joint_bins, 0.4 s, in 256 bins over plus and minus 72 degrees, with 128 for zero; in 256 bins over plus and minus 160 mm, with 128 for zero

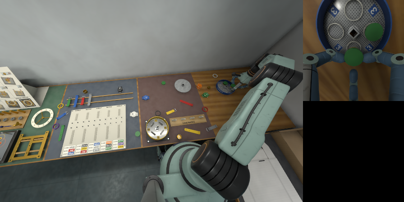R joints 48 66 46 7 65 2, 433 -510 839, 0 3 -100, 59 -81 -3, 36, tips 0 -26 132, 23 14 132, -21 12 131. Torso joints 280. Base. Head -6 63. Camera 35 204 1510, 45 -5 -89, -11 -99 0

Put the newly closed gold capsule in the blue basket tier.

129 143 102 130 147 128 59 128 128 128 128 128 128 128 128 128 128 128 128 128 128 128
